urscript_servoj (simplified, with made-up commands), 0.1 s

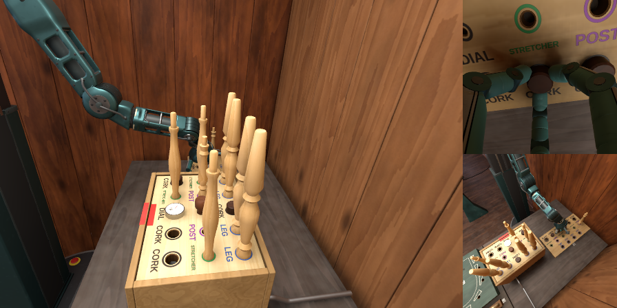R joints -4 20 58 36 -54 117, 523 87 44, 0 0 -100, -62 -79 0, 23, tips 0 -19 152, 17 10 152, -18 10 152. Torso joints 781. Base. Camera 486 -723 557, 16 88 -44, 99 -14 8
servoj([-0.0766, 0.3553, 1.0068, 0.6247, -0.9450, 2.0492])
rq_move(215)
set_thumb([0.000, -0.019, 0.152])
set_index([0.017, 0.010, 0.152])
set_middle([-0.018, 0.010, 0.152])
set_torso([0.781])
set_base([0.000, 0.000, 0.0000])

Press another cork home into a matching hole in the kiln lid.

servoj([-0.0743, 0.3539, 1.0133, 0.6232, -0.9501, 2.0508])
rq_move(205)
set_thumb([0.000, 0.015, 0.129])
set_index([-0.024, -0.014, 0.116])
set_middle([0.023, -0.013, 0.117])
set_base([0.000, 0.000, -0.0001])
